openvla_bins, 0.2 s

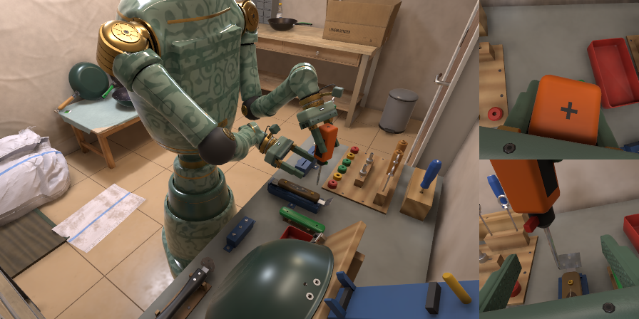R 209 20 883, 83 50 -26, -52 50 -70, 90. L 260 -40 809, 37 93 3, -82 34 -46, 42. Base. Camera 700, 0 -80 -60

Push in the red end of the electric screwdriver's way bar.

129 129 124 126 109 108 209 128 128 128 128 128 128 74 128 128 128
